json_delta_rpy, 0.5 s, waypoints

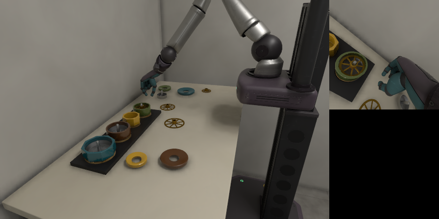R 599 40 87, 0 0 -100, 100 5 0, 8, tips 16 30 123, 16 62 124, 6 44 72, -10 40 65, -21 39 58. Base. Camera 111 988 490, 35 -83 -42, -93 -37 -5

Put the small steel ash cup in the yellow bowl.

{"arm": {"position": {"x": 0.3, "y": -173.3, "z": -17.1}, "rotation": {"roll": 0.1, "pitch": 0.1, "yaw": -6.7}, "grip": 0.12, "thumb": {"thumb_x": -1.0, "thumb_y": -2.7, "thumb_z": 1.6}, "index": {"index_x": -1.4, "index_y": 3.3, "index_z": 1.3}, "middle": {"middle_x": 0.0, "middle_y": -0.1, "middle_z": 2.4}, "ring": {"ring_x": -0.1, "ring_y": -0.1, "ring_z": 1.1}, "little": {"little_x": 0.4, "little_y": 0.0, "little_z": 1.1}}, "base": {"forward": -0.1, "left": 0.2, "turn_left": 0.0}}
